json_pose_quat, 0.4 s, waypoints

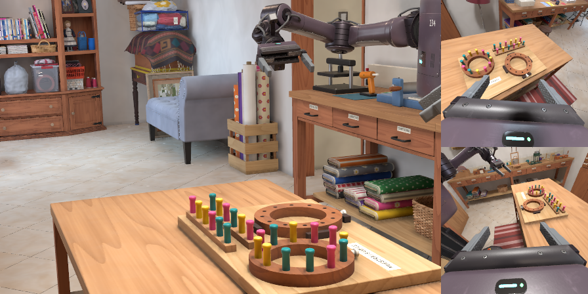R 457 -79 1150, -19 89 -40, 98 19 -5, 110. L 289 517 1118, 75 -28 -60, -30 -95 6, 108. Camera 736 1786 1303, -5 -98 -19, -100 5 -3
{"right": {"position": [0.457, -0.079, 1.150], "rotation": [0.435, -0.544, -0.637, -0.330], "gripper": 0.110}, "left": {"position": [0.289, 0.517, 1.118], "rotation": [0.096, 0.885, -0.125, 0.438], "gripper": 0.108}}

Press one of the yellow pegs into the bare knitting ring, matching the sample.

{"right": {"position": [0.460, -0.079, 1.149]}, "left": {"position": [0.395, 0.505, 1.087], "rotation": [0.048, 0.911, -0.036, 0.409], "gripper": 0.069}}
